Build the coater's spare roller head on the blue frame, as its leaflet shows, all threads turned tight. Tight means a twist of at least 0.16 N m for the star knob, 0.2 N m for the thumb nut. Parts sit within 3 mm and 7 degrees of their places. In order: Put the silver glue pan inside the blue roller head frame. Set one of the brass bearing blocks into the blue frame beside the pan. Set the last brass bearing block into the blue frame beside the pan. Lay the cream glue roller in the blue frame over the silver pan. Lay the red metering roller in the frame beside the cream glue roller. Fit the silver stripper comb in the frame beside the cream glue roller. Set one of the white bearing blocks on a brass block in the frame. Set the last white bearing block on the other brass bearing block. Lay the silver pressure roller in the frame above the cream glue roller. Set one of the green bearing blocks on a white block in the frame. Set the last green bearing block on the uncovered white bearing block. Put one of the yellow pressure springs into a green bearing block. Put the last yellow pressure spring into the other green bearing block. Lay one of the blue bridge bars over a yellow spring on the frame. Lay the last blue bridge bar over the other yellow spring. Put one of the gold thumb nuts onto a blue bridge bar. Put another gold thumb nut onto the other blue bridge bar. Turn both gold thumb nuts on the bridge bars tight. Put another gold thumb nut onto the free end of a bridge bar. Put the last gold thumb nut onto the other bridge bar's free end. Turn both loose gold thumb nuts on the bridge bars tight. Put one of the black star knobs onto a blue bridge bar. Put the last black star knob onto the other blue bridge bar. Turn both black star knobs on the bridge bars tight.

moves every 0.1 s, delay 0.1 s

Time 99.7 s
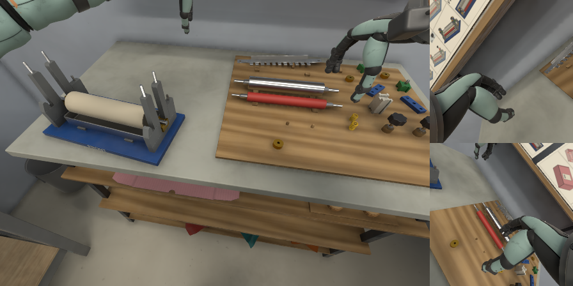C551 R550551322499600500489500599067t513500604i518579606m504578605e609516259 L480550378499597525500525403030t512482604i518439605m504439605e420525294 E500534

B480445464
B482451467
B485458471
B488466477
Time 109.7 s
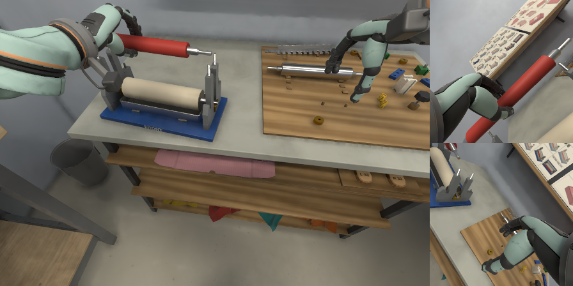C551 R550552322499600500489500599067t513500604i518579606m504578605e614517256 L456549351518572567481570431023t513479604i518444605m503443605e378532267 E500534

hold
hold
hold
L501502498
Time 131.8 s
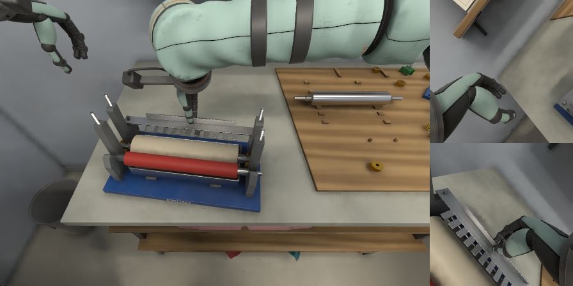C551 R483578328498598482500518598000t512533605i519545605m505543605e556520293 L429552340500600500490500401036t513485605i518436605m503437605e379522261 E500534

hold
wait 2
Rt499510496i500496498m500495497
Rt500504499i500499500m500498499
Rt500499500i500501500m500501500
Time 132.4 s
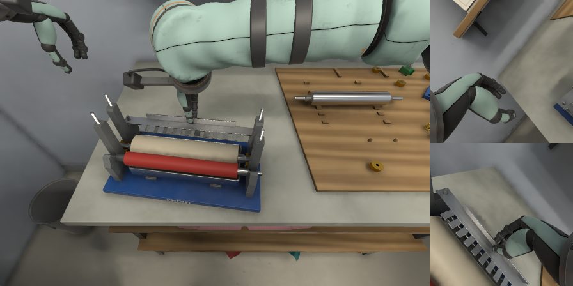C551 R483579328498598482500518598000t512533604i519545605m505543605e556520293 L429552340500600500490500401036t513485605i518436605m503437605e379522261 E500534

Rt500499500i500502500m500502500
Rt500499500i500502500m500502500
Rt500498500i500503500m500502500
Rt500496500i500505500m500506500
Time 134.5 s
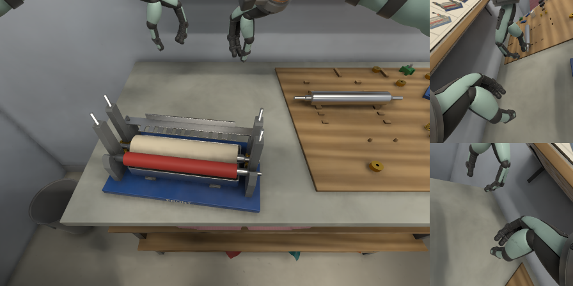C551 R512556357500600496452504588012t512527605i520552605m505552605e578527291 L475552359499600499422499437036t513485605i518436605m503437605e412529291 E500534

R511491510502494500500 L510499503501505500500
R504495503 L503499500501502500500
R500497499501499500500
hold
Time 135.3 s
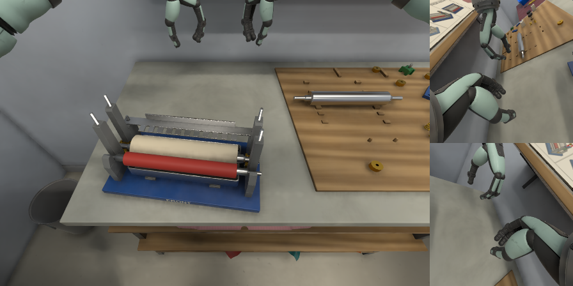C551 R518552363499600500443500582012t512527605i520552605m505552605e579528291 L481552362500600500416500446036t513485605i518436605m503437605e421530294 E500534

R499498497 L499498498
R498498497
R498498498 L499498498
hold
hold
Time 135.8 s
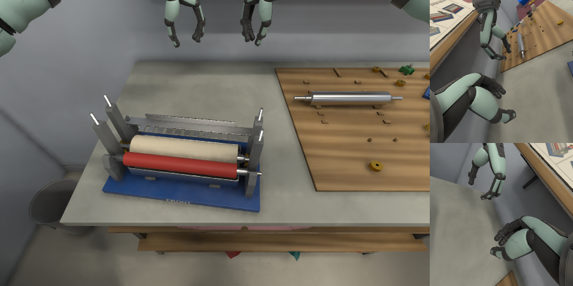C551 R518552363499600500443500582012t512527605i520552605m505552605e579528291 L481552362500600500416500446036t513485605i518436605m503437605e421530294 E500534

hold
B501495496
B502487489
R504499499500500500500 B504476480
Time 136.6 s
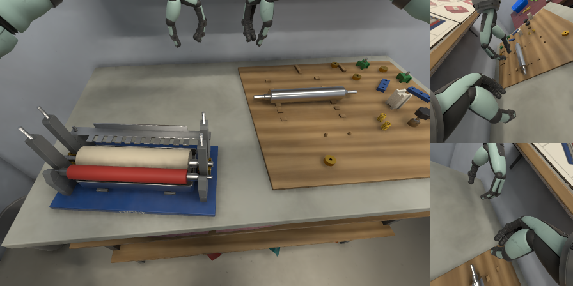C551 R518552363500600499443500582012t512527605i520552605m505552605e576528292 L482552362500600500416500446036t513485605i518436605m503437605e417530292 E500534

B509439449
B509436446
B509435446
B509435446
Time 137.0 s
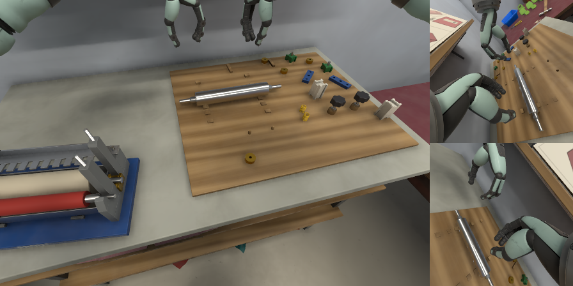C551 R518552362500600499443500582012t512527605i520552605m505552605e574528292 L481552362500600500416500446036t513485605i518436605m503437605e415530291 E500534

B509437447
B509441451
B508447456
B507454461
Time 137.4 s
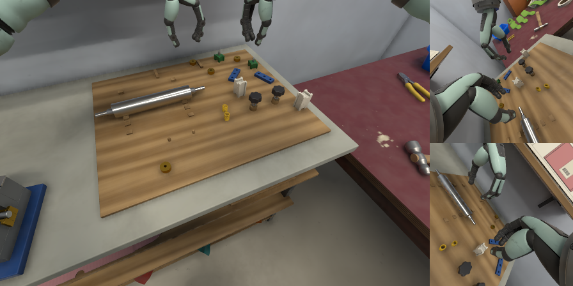C551 R517552362499600499443500582012t512527605i520552605m505552605e573528291 L481552362499600500416499446036t513485605i518436605m503437605e415530291 E500534

B506462468
B505471476
B503481484
B501492493
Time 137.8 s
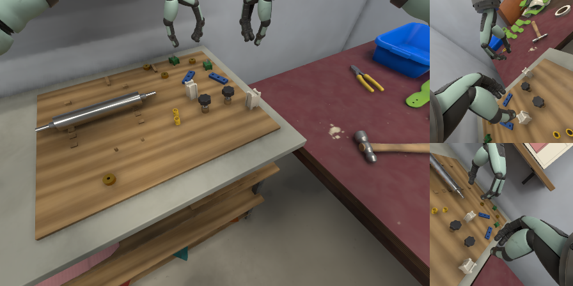C551 R517552362499600500443500582012t512527605i520552605m505552605e576528291 L480552362499600500416499446036t513485605i518436605m503437605e417530293 E500534

hold
hold
hold
hold
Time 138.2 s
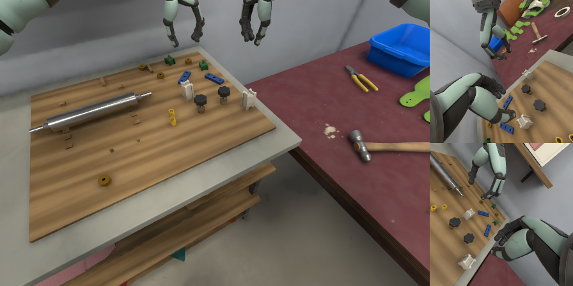C551 R518552363500600500443500582012t512527605i520552605m505552605e579528291 L481552362500600500416500446036t513485605i518436605m503437605e421530294 E500534

hold
hold
hold
hold
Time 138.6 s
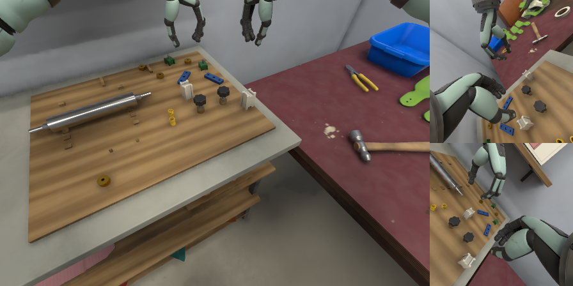C551 R518552363500600499443500582012t512527605i520552605m505552605e579528291 L481552362500600500416500446036t513485605i518436605m503437605e420530294 E500534

hold
hold
Rt500497500i501504501m501502500
Rt500487502i501515503m500510502
Rt500474502i500527502m500522503
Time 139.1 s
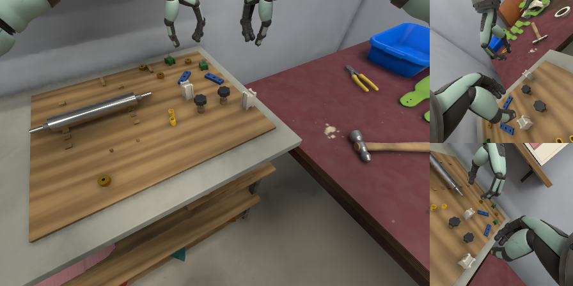C551 R518552363500600500443500582015t512526605i520553605m505552605e579528291 L481552362500600500416500446036t513485605i518436605m503437605e420530294 E500534

Rt500468499i498531499m499530501
Rt500473496i497524496m498528498
Rm498519497
hold
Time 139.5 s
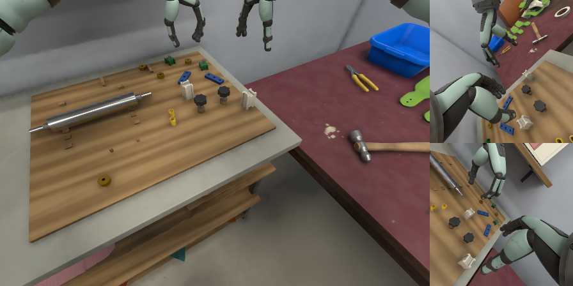C551 R518552363500600500443500582078t512494605i518585605m504583607e579528291 L481552362500600500416500446036t513485605i518436605m503437605e421530294 E500534

Rt500497499
hold
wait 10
R500504499t500507502i500499500m500498500 L499503501t500502500i500498500m500498500
R501511499t500513502i500494500m500492500 L497509504m500497500
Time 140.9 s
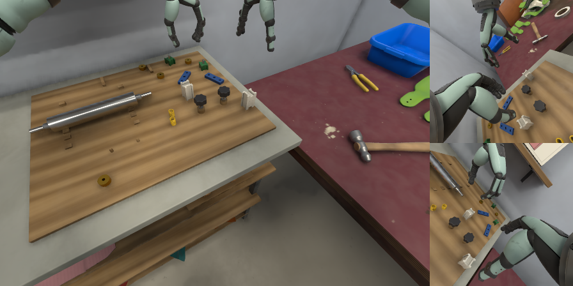C551 R518552363500600500443500582081t512489603i517586605m503589605e579528291 L481552362500600500416500446036t513485605i518436605m503437605e421530294 E500534

R502521500t500516501i500490500m500488500 L495519509i500498500
R502532501t500512500m500488500 L493528513
R502541502t500510499i500492499m500488500 L491536517
R502545501t500505500i500490500m500488500 L490542518
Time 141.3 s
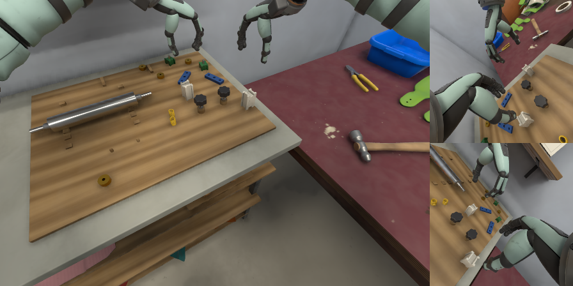C551 R518562363500600500443500582061t513504605i517576606m503579605e581534292 L479560367500600500416500446040t513487605i518434605m503434605e422535295 E500534

R501542500i500499500m500497500 L492542514
R500534500t501509500i500497500m500499500 L494537509
R500520499t500502500i500498500m500498500 L496524504
R500508498t500503500i500497500m500498500 L499512500
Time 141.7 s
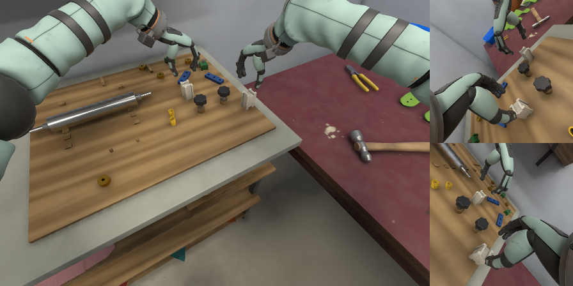C551 R519580364500600500443500582048t513510605i517571606m503571605e583543292 L475579373500600500416500446040t513487604i518434605m503434605e425545297 E500534

Rt500510498i500492499m500493499 L499504498
Rt500499500i501500500m500499500
Rt500507499i500495499m500497499
Rt500495500i500501500m500500501
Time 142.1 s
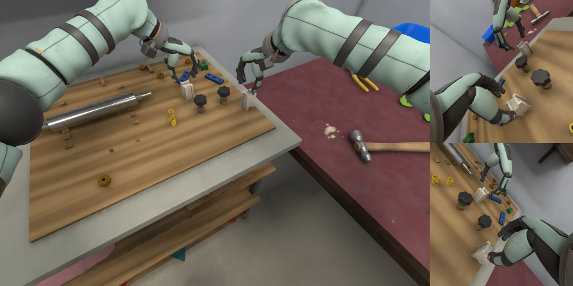C551 R519583364500600500443500582035t513518604i517565605m503566605e584545292 L475583374500600500416500446040t513487605i518434605m503434605e425547297 E500534

Rt500496500
hold
R501498499
L500498498
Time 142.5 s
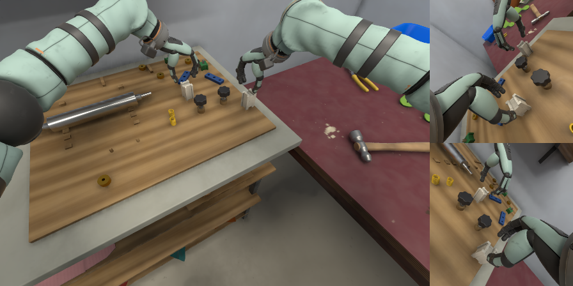C551 R519583364500600500443500582040t513513604i517565605m503566606e584545292 L475583374500600500416500446040t513487604i518434605m503434605e425547297 E500534

hold
hold
R501500496501501500500 L502500495500501500500
R502503493 L503503494
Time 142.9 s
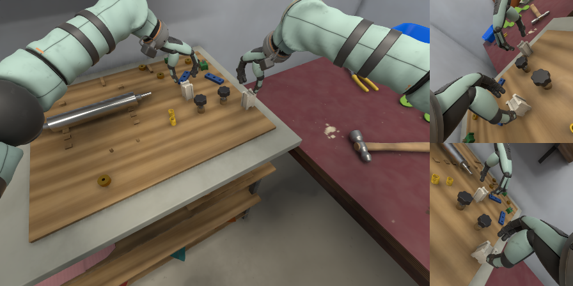C551 R519583364500600500443500582041t513512604i517565605m503566606e584545292 L475583374500600500416500446040t513487604i518434605m503434605e425547297 E500534

R502507494 L502508495
R501511497 L501511497
R500511499 L500511498
R500508499500500499500 L500508498
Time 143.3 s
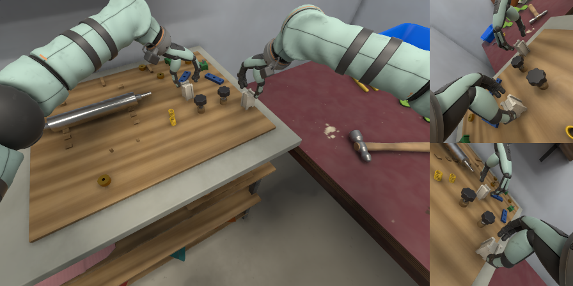C551 R520587363500600500444500583041t513512604i517565605m503566606e586546291 L476587373500600500415500447040t513487604i518434605m503434605e424549297 E500534

R500504498 L500503497
hold
hold
hold
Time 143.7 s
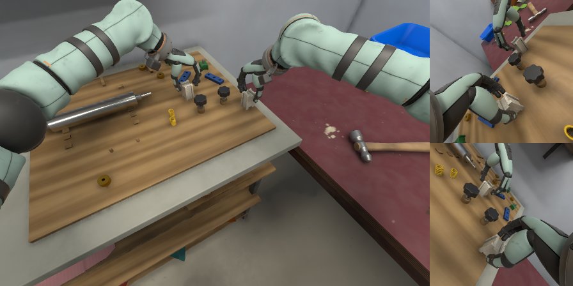C551 R520589363501600500444500583041t513512604i517565605m503566606e586548291 L476589373500600500415500447040t513487604i518434605m503434605e424551297 E500534

Rt500503500i500498500m500496499 Lt500497500i500503500m500503500
Rt500505500i500495500m500494499 Lt500494500i500505500m500505500
hold
Rt500504500i500496500m500495500 Lt500495500i500505500m500505500
Rt500504500i500496500m500496500 Lt500496500i500505500m500505500
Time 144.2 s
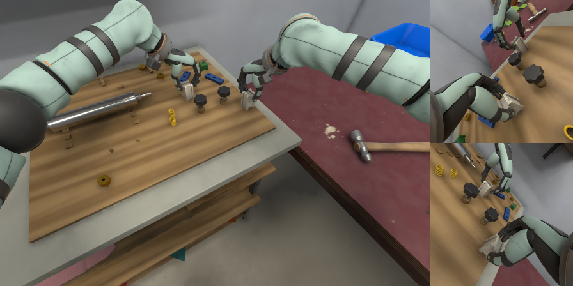C551 R520589363501600500444500583032t513516604i517561605m503561605e586548291 L476589373500600500415500447031t513482605i518439605m503438605e424551297 E500534

Ri500496500m500496500 Lt500496500i500505500m500505500
Rt500503500i500496500m500496500 Lt500496500i500505500m500505500
Rt500503500i500496500m500496500 L500499498t500496500i500505500m500505500
Rt500503500i500496500m500496500 Lt500501500i499500500m500505500
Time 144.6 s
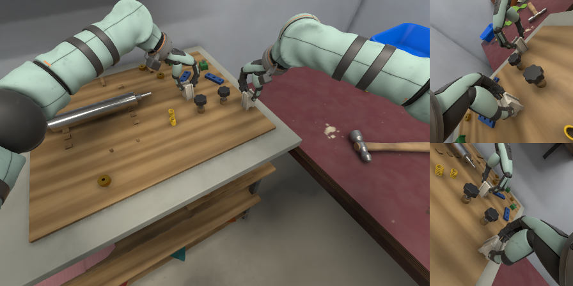C551 R520589363501600500444500583024t513520604i517557605m503556605e586548291 L476589373500600500415500447023t513479605i518444606m503443605e424551297 E500534

Rt500499500i500496500m500498500 Lt500492498i500504499m500501499
Rt500503500i500498500 Lt501484495i500508497m500503498
Rt501512497i500494498m500497498 Lt502477493i500513496m500504498
Rt502520495i500491497m500495498 Lt502480494m500506498
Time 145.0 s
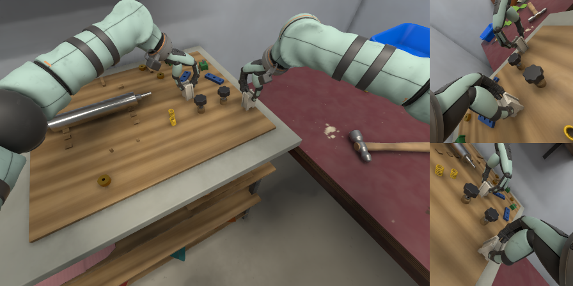C551 R520589363501600500444500583023t513519604i517554605m503555605e586548291 L476589373500600500415500447021t513478604i518445605m503444605e424551297 E500534

Rt502521494i500489496m500494498 Lt502480494i499513496m501507498
Ri500488496m501493498
Ri499487496
hold
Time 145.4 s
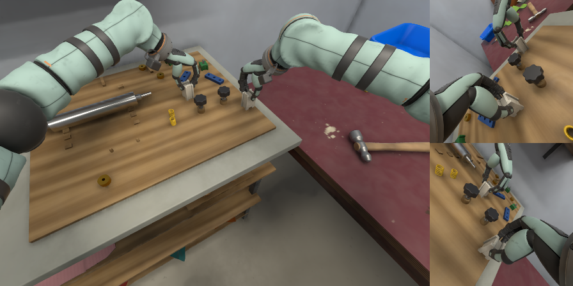C551 R520589363501600500444500583020t513522604i518554605m504554605e586548291 L476589373500600500415500447020t513477604i518445605m504445605e424551297 E500534

R500496498t501520494 L499496498
R500492497 L499493498501498500500
R501486492500498500500 L498488496501491500500e493491499
R501480485500495500500 L496484494500484500500e487486497
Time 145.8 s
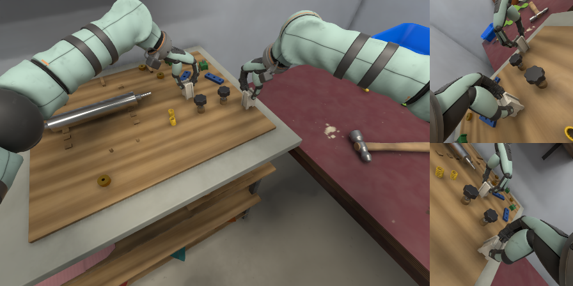C551 R520587362500600500443500582020t513522604i517554605m504554605e586547291 L476588373500600500417500444020t513477604i518445605m504444605e423550296 E500534

R502471477500492500500 L495478492500475499500e483481496
R503464470500490500500e515483491 L493473491500467499500
R504458464500489501500e517479488 L492469491500462500500
R505453460499487501500 L492467490500459500500
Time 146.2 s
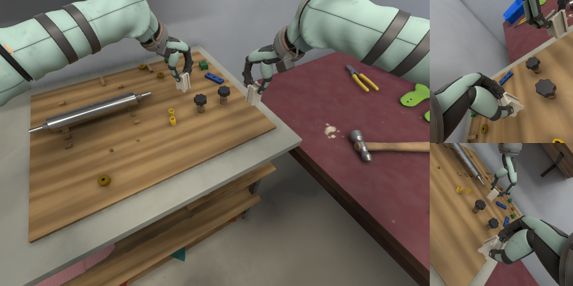C551 R521574351500600501433500574020t513522604i517554605m504554605e592541287 L473578370500600500447500415020t513477604i518445605m504444605e414541294 E500534

R505451459499486500500 L492466490500457500500
R504452460499486500500 L492465490499455500500
R504456464499488500500 L491465490499454500500
R503462469499490500500 L491465490500455500500
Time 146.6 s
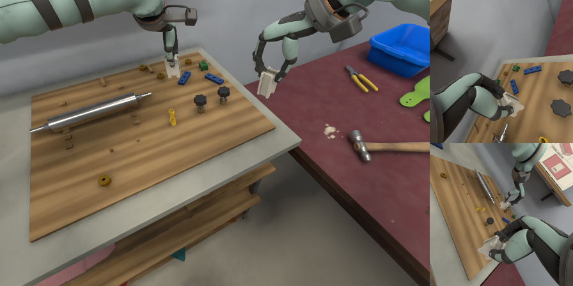C551 R523555334500600501420499560020t513522604i517554605m504554605e599531281 L469564367500600500511500401020t513477604i518445605m504444605e416525291 E500534

R502471476499492500500 L492466490500457500500
R501480484499494500500 L493468490500459500500
R501489491 L493472492500463501500
R500495496 L494476493499469501500
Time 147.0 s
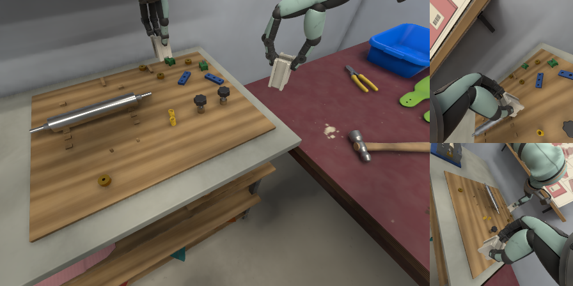C551 R524544326500600500414500551020t513522604i517554605m504554605e602526277 L466550363500600501568501427020t513477604i518445605m504444605e429513289 E500534

L497482494499478500500
L498489495500487500500
L498495496500494500500
hold
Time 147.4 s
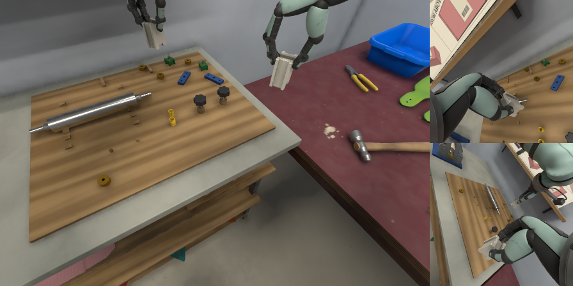C551 R524544325500600500414500551020t513522604i517554605m504554605e602526277 L464544362499600500586501449020t513477604i518445605m504444605e440509288 E500534

L499498498
hold
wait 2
L499500498
R498499499
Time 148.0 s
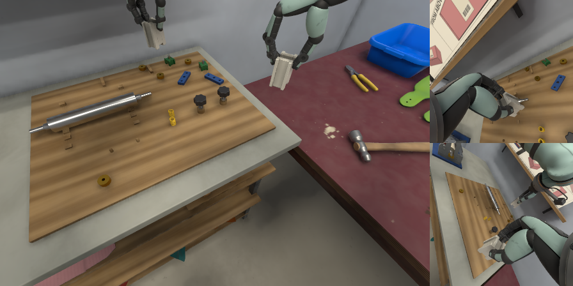C551 R524544325500600500414500551020t513522604i517554605m504554605e602526277 L464544361500600500586500450020t513477604i518445605m504444605e441509288 E500534

Rt503520494
hold
hold
B500501502
